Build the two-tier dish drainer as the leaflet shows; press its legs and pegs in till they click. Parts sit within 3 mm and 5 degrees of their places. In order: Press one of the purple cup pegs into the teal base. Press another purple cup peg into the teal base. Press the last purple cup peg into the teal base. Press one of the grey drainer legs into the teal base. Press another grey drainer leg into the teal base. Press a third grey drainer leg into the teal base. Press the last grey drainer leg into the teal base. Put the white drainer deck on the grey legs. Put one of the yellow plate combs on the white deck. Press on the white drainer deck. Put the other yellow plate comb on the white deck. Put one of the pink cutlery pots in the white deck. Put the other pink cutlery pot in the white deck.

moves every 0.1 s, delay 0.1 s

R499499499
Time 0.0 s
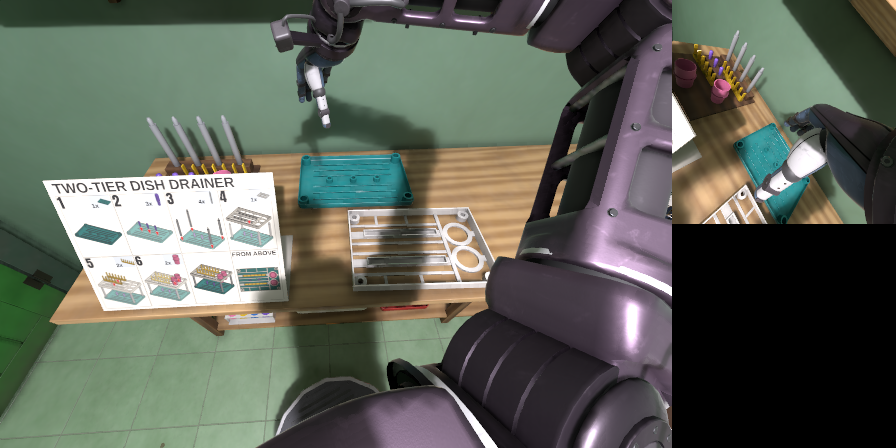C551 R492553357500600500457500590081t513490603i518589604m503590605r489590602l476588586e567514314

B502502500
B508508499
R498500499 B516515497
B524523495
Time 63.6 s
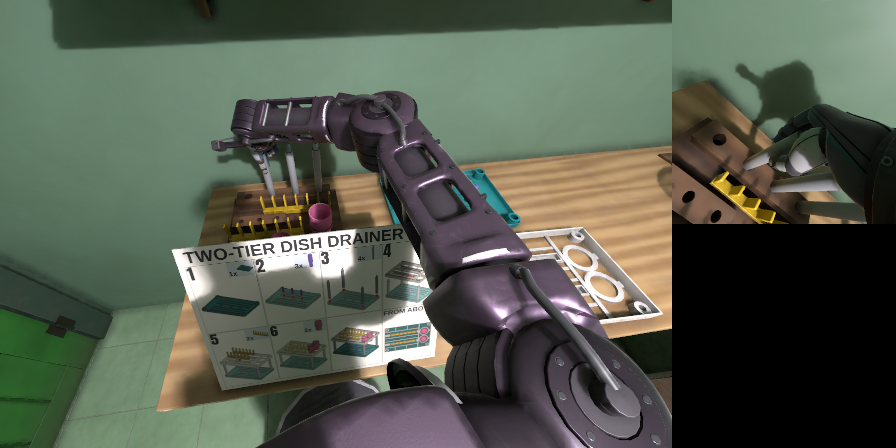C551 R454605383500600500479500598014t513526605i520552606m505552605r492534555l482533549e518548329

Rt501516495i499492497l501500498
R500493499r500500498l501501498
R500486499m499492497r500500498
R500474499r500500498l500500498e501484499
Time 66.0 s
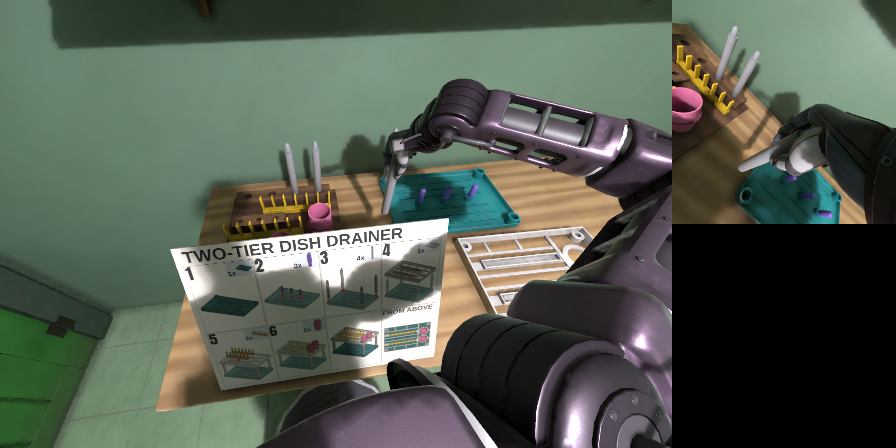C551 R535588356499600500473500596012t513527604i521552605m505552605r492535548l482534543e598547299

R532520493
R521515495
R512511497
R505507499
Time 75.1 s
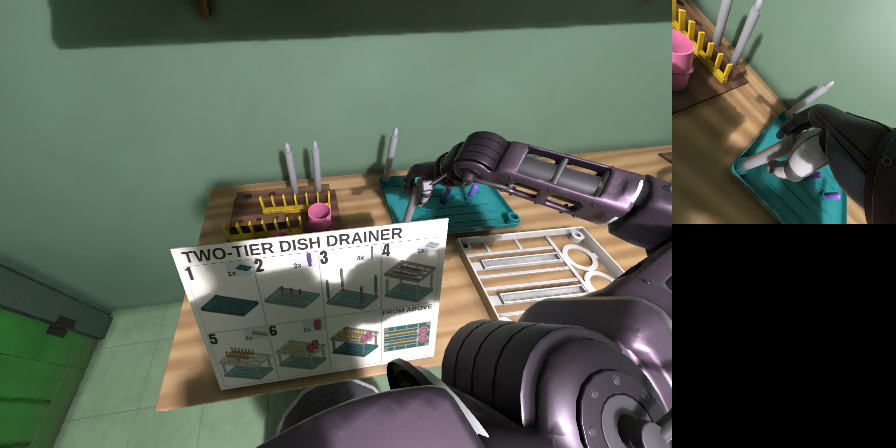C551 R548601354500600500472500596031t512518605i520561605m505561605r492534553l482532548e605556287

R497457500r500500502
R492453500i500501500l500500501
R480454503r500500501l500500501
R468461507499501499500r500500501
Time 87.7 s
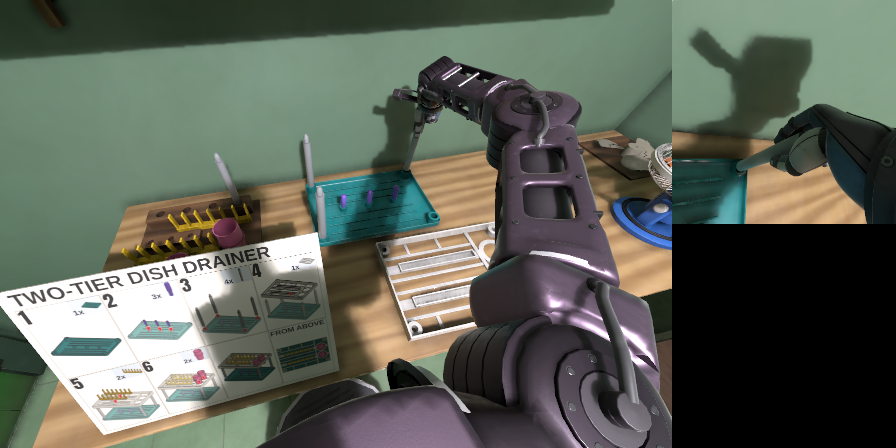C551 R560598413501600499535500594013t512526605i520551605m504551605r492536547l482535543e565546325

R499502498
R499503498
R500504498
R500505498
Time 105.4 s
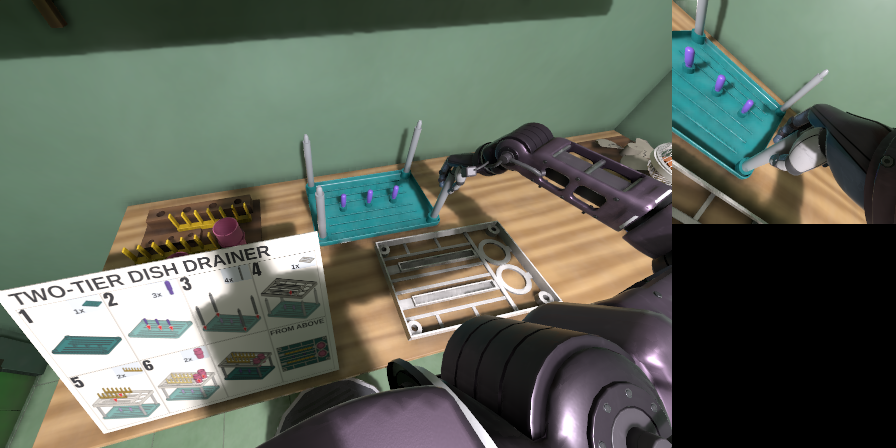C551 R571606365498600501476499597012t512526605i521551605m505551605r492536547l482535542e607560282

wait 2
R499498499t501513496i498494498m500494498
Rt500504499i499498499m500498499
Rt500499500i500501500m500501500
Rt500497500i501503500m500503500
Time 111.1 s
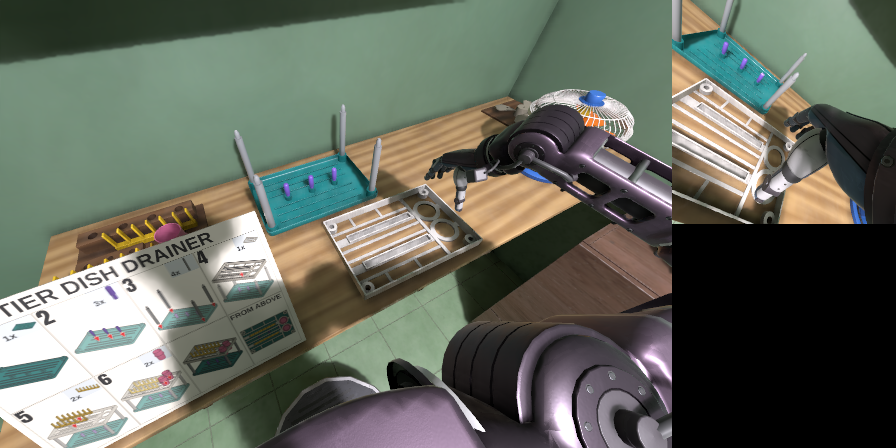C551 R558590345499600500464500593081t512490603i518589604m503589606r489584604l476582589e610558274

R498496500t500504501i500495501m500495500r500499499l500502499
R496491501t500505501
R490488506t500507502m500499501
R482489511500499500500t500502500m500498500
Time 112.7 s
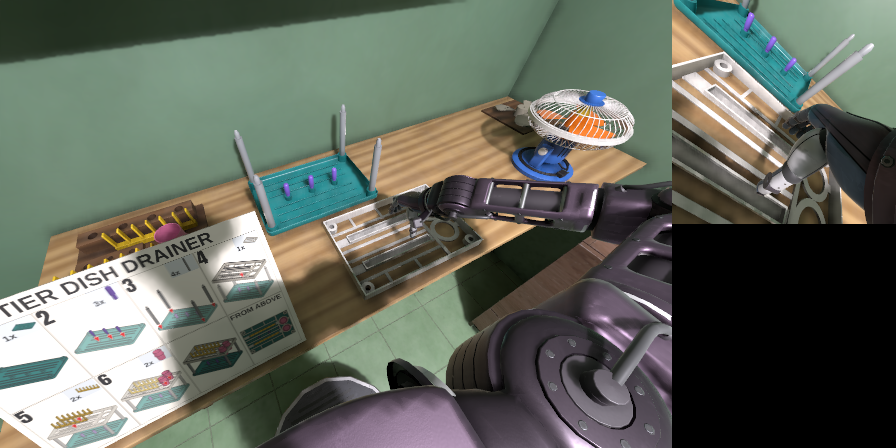C551 R545627352500600500457500590076t513495604i518584605m503584605r490584602l477583588e603555292

R500511499
R500505499
hold
hold
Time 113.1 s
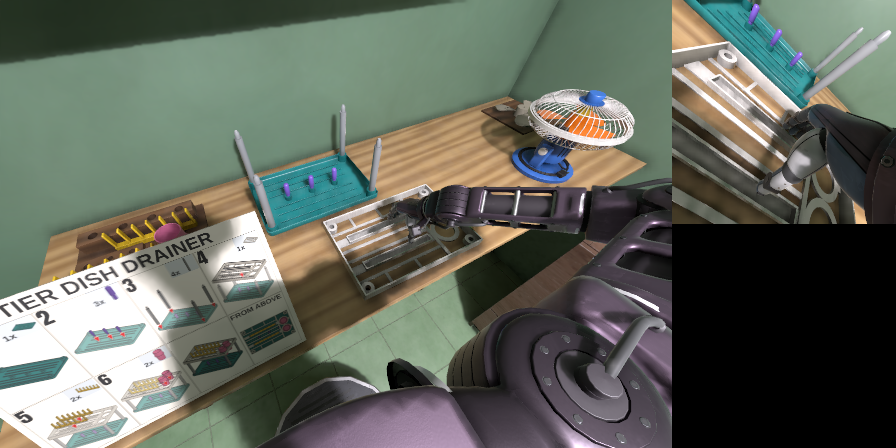C551 R545631352500600500456500590076t513495604i518584605m503584605r490584602l477583588e602556294

hold
R499503499
R499507499
R499512499500501499500
R499514500
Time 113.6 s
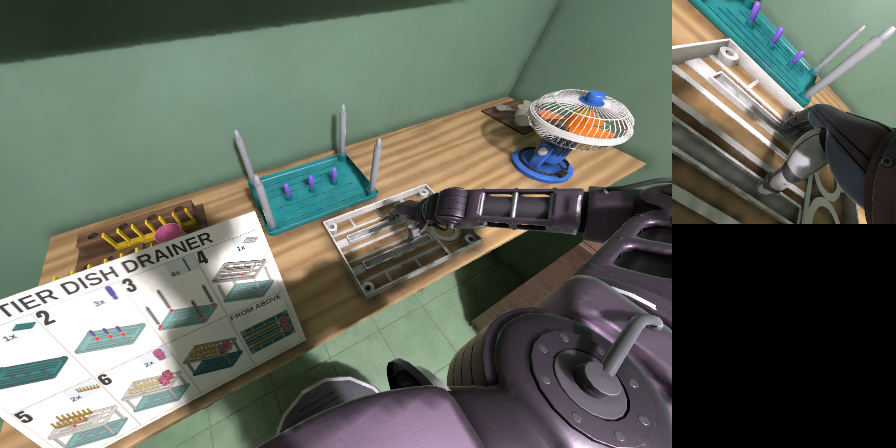C551 R545634352500600500456500590076t513495604i518584605m503584605r490584602l477583588e601556295

R499512500
R499509500
hold
hold
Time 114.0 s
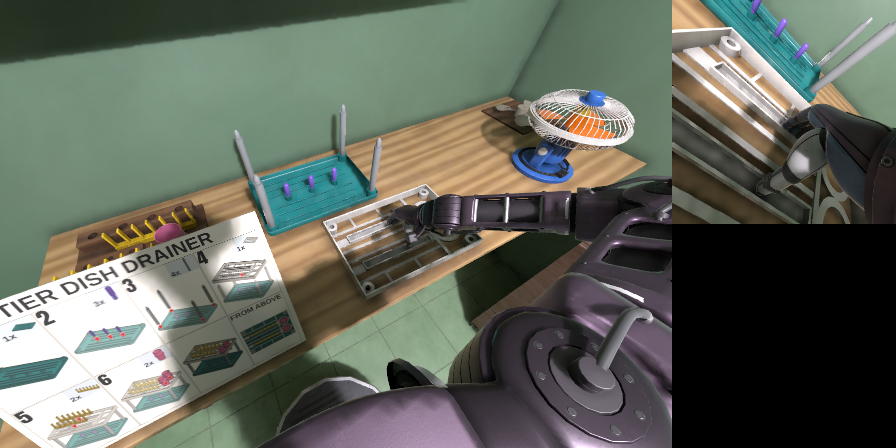C551 R545637352500600500457500590076t513495604i518584605m503583605r490584602l477583588e600557296

R499502499
Rt500505500i500495500m500495500r500496500l500496502
R499501499m500494500
Ri500496500r500496500l500496502
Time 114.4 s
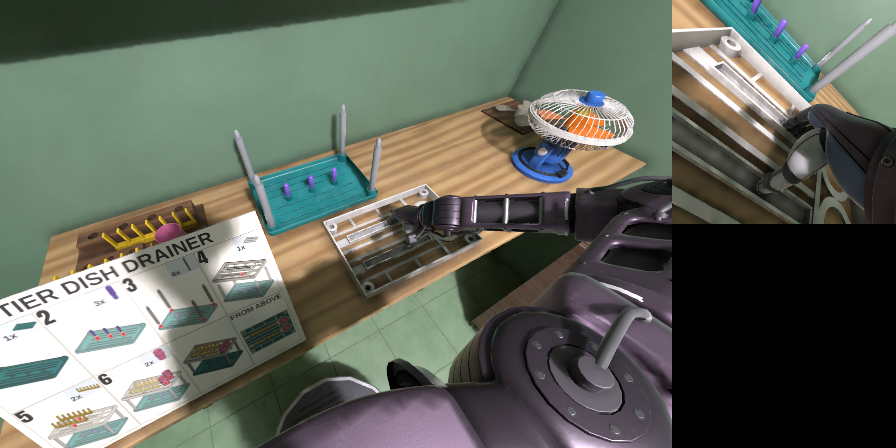C551 R545637352500600501457500590073t513497605i518581606m503583605r490582602l477581589e600557297

Rt500499500i500501500m500494501r500496500l500496502
Rm500494501r500496500l500496502
Rr500501500l500496501
Rm500495500r500501500l500495501
Rt500508501i500497500m500499500r500499500l500502500
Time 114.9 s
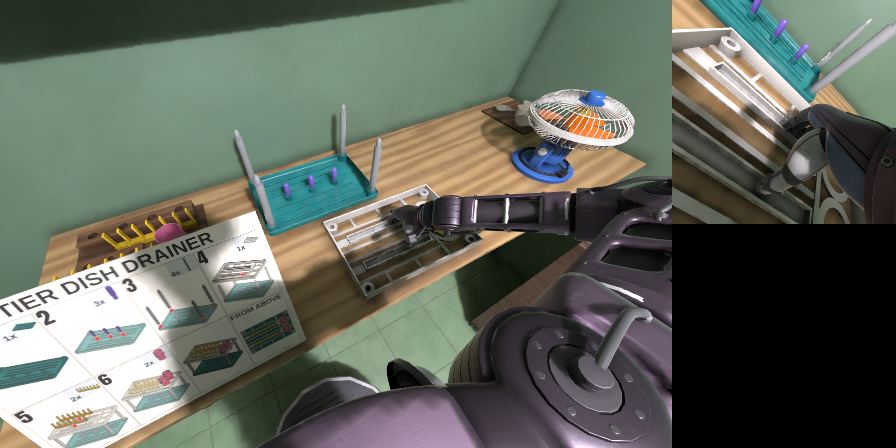C551 R545637352500600501457500590073t513495604i518581605m503579605r490580602l477573592e600557296

Rt500519501i499491501m500496500
Rt501529500i499486501m500492500r500497500
Rt501529499i499486501m501490500r500496500
Rt501529499i500485501m501489500r500495500l499501500
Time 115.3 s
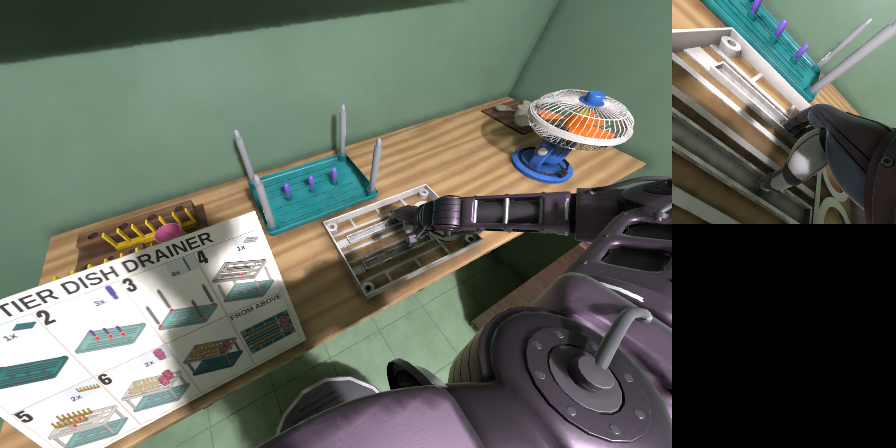C551 R545637352500600500457500590067t513499605i518579606m503579605r490579602l477574592e600557297

hold
Ri500485500
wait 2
R499497499
R499493499
R498485500
R498478499
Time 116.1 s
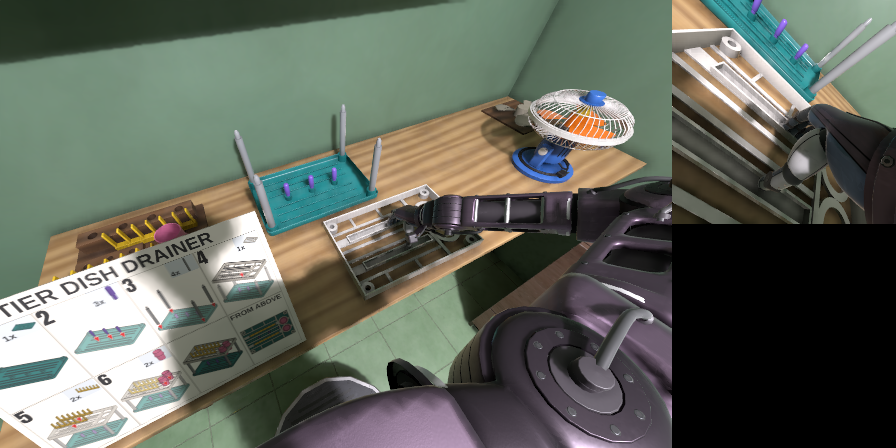C551 R545636351500600500457500590067t513499605i518578606m503579605r490579602l477575592e601556295

R498471498
R499466496
R498461496
R497456495
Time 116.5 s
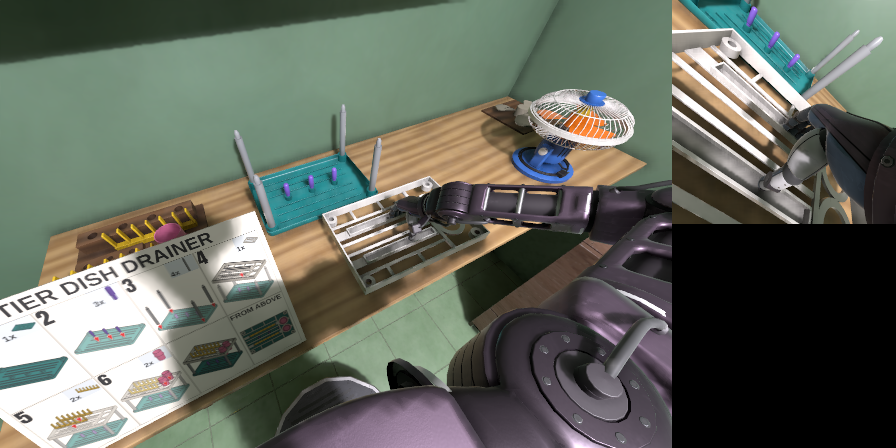C551 R545625351501600500457500590067t513499605i518578606m503579605r490579602l477575592e604555290

R494450495
R493445495
R490443497
R486441500
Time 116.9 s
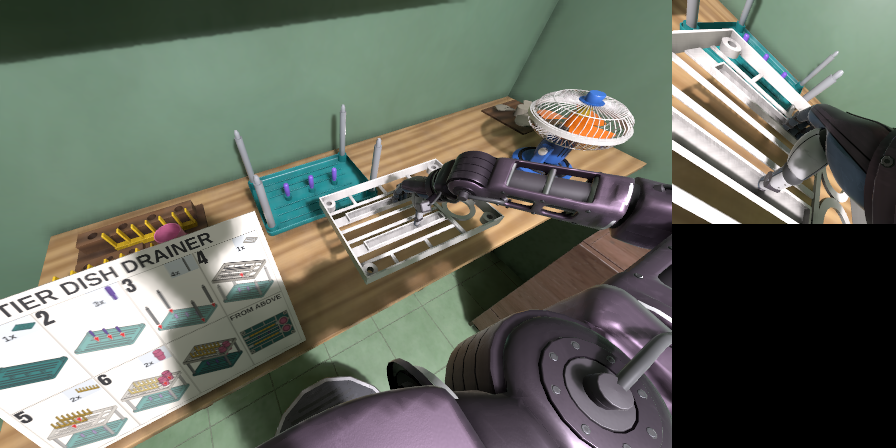C551 R543606349500600500457500590067t513499605i518578606m503579605r490579602l477575592e606553287

R480443506
R474448513
R467455521
R461463527500499500500e470482541
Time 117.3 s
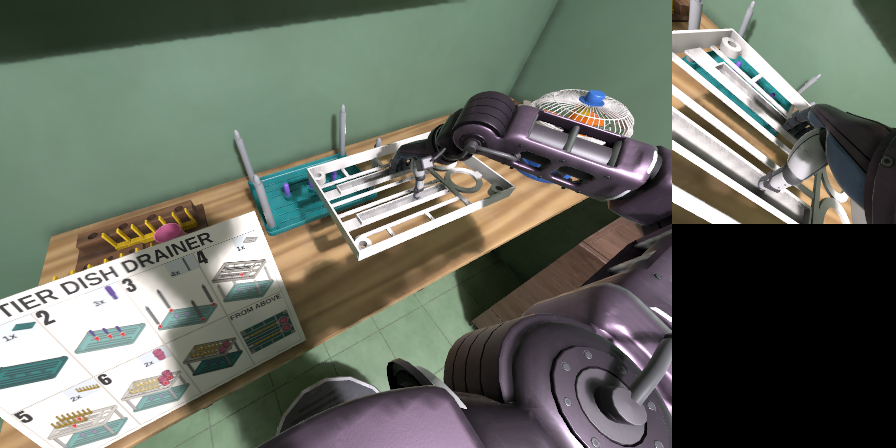C551 R536585352500600500457500590067t513499605i518578606m503579605r490579602l477575592e600550297

R456471532e465478542
R455477535
R454483535
R454486536
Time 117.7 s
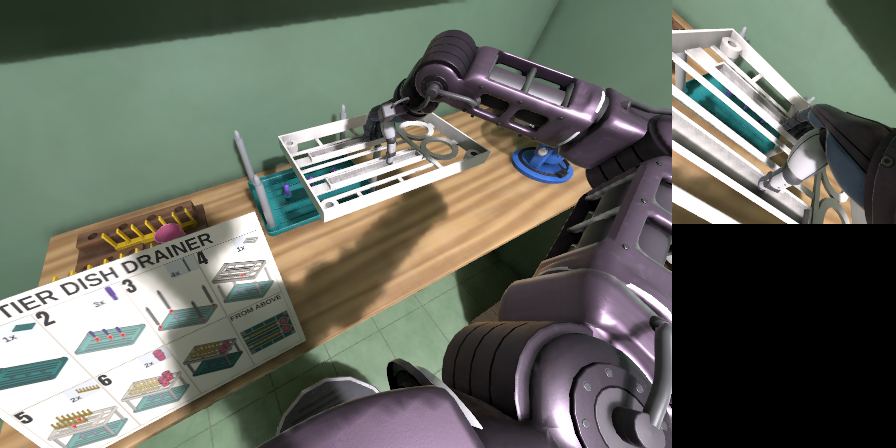C551 R520574365501600499456501590067t513499605i518578606m503579605r490579602l477575592e585542312

R454490536
R454493536
R455497536
R457501534t500528499m500490500r501495501
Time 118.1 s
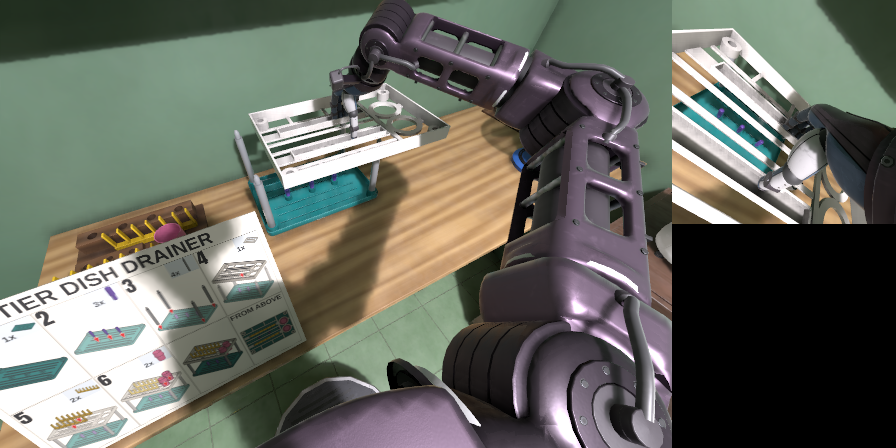C551 R504571377501600499456501590067t513499605i518578606m503579605r490579602l477575592e570539321

R462506531
R466509527
R473513522
R478515518r500497500
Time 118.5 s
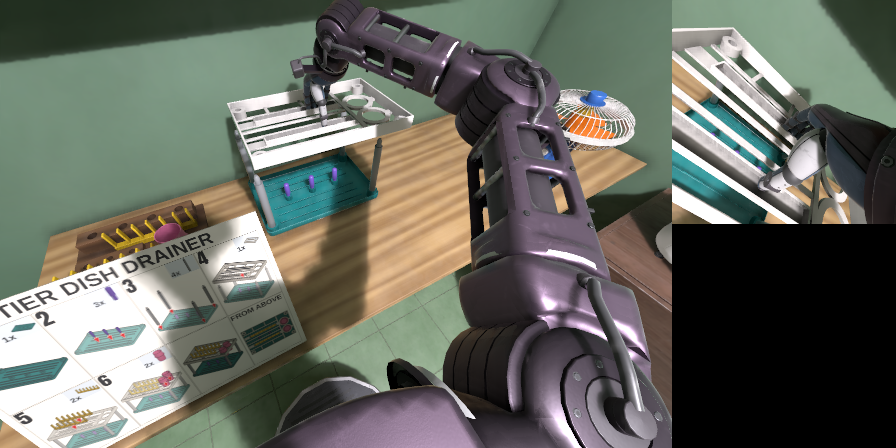C551 R489573390501600499456502590067t513499605i518578606m503579605r490579603l477575592e552538328

R485517512
R490516508
R495513503
R498509501
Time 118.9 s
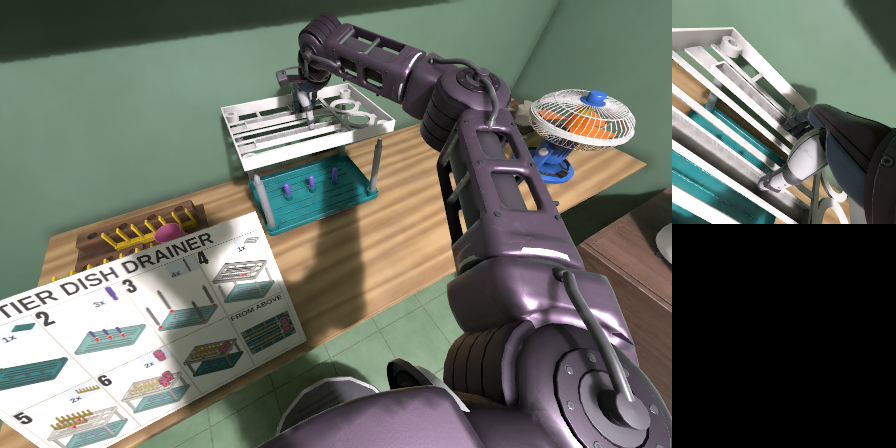C551 R482579396501600499456501590067t513499605i518578606m503579605r490579602l477575592e542542330

R500505499501500500500
hold
hold
hold
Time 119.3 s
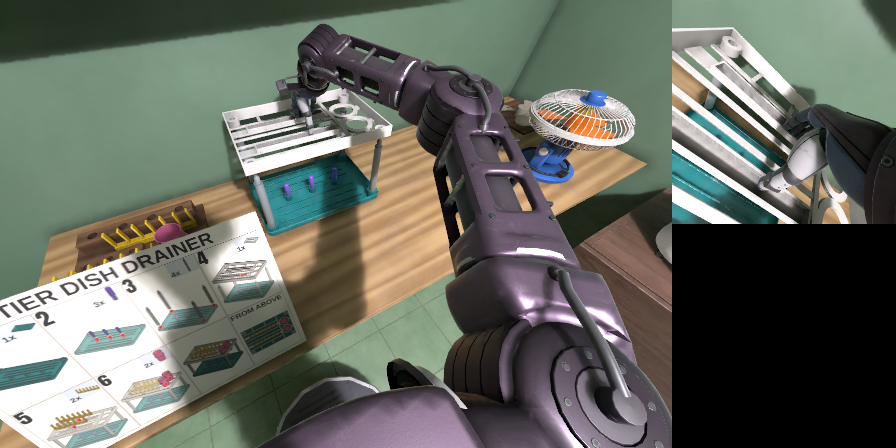C551 R482582396501600500456500590067t513499605i518578606m503579605r490579602l477575592e542543330

hold
hold
R500497497
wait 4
R500501498
R500503497501499500500t499528498m500490499r500496500
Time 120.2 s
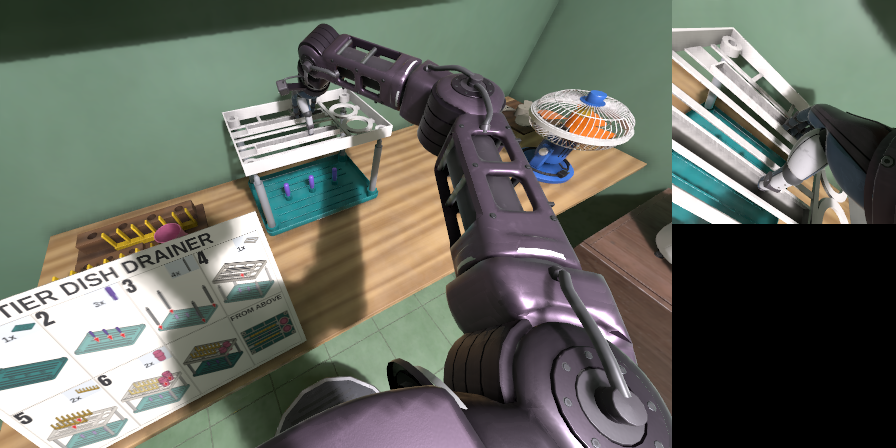C551 R482582396500600500456500590067t513499605i518578606m503579605r490579602l477575592e542543330

R500504497
R500504498
R500503498
R499503498
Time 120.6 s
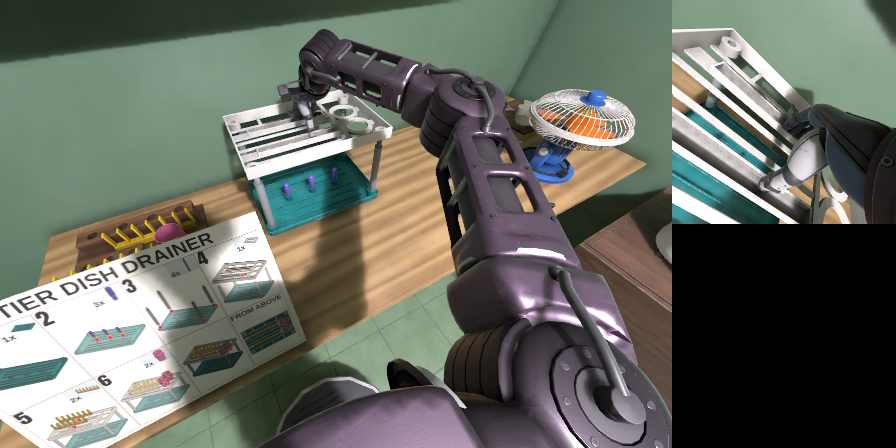C551 R482584396500600501455500589067t513499604i518578606m503579605r490579602l477575592e543544330

R499502498
R499502498
R500502498
R500503498
